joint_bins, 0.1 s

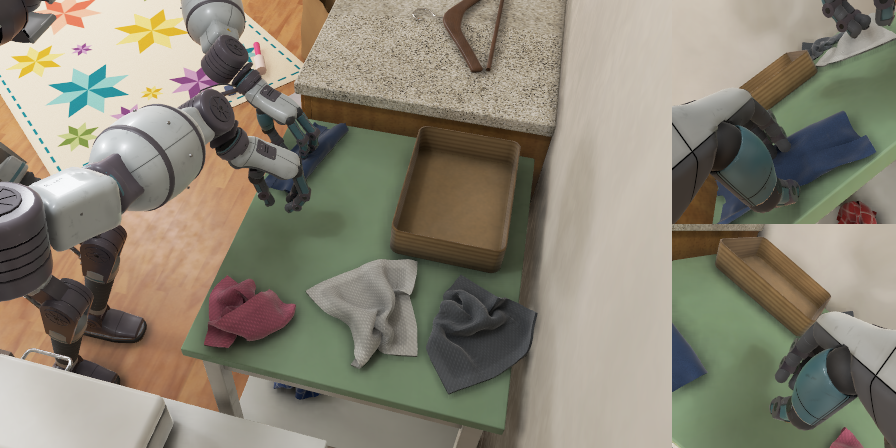R joints 131 35 -112 120 -129 66 -92, 679 -7 108, 0 0 -100, 98 17 0, 21, tips 22 37 153, 30 78 155, 6 79 154. L joints 82 70 -77 132 15 -51 70, 639 217 32, 29 -8 -95, -93 23 -30, 41, tips 21 -29 153, 30 -89 154, 6 -91 154. Torso joints 400. Camera 1004 -855 1079, -16 63 -76, 97 23 -1

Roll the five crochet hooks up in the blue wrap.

128 128 128 128 128 128 128 45 128 128 128 128 128 128 128 128 128 129 128 128 128 132 127 126 105 129 130 128 128 125 128 128 125 128 128
